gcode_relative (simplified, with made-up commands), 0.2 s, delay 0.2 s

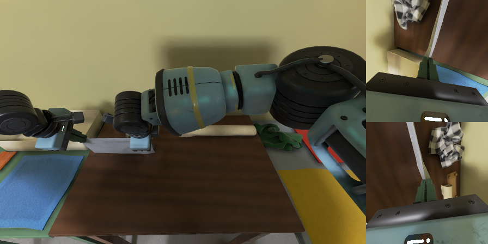R 503 119 944, 41 7 -91, 91 1 41, 2. L 504 341 946, 41 -6 -91, -91 1 -41, 2. Base. Head 0 45. Camera 186 0 1337, 71 0 -70, 0 -100 0

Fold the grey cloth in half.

T1 G91 G1 X-31.3 Y0.6 Z-30.6 A0.1 B2.8 C0.0 S0.0
T2 G91 G1 X-30.6 Y-0.2 Z-31.1 A0.0 B2.7 C0.0 S0.0
